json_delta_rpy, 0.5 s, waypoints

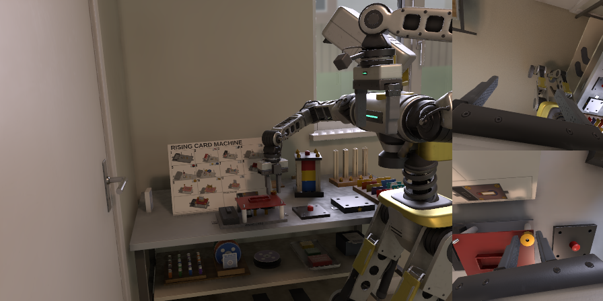R 322 -355 845, 0 0 -100, -98 -18 0, 32. L 269 301 1179, 0 0 -100, 0 -100 0, 110. Base. Camera 683 1042 1293, -13 -97 -19, -99 14 -6

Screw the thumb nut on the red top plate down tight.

{"right": {"position": {"x": -0.5, "y": 0.2, "z": 0.2}, "rotation": {"roll": 0.0, "pitch": 0.0, "yaw": 67.6}}, "left": {"rotation": {"roll": 0.0, "pitch": 0.1, "yaw": 0.0}}, "base": {"forward": 0.9, "left": 0.0, "turn_left": 0.0}}
